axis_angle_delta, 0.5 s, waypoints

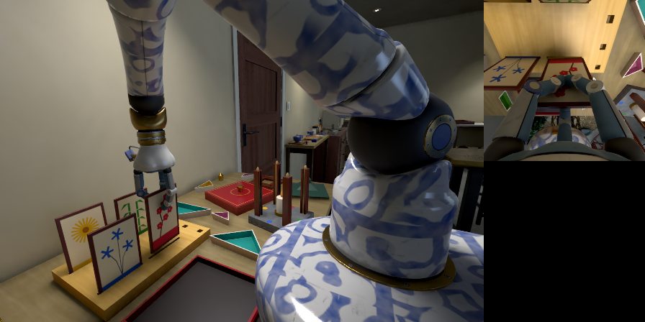R 516 18 148, 0 0 -100, -49 -87 0, 0, tips 0 -6 146, 6 3 146, -10 7 146. Base. Camera 93 342 364, 49 -84 -23, -87 -49 -3

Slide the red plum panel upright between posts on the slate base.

position: -4.5 -7.3 10.8; rotation: -0.03 0.02 1.00 17.7; gripper: 1.1; thumb: 0.0 1.8 -1.1; index: -1.9 -1.1 -1.5; middle: 2.1 -1.4 -1.5
